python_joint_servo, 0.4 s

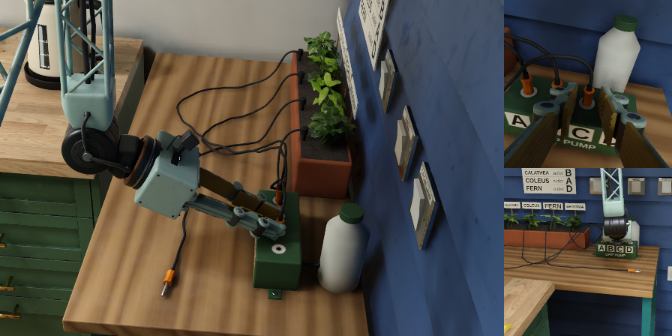R joints 12 45 139 71 -63 4, 547 -405 98, 7 -88 -47, -100 -8 0, 32. Torso joints 153. Camera -330 -349 843, 81 -2 -59, 3 -100 7
arm.servo_j([0.216, 0.783, 2.425, 1.239, -1.101, 0.072])
arm.gripper.move(0.032)
torso.move(0.153)

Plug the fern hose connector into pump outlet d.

arm.servo_j([0.247, 0.702, 2.461, 1.158, -0.968, 0.064])
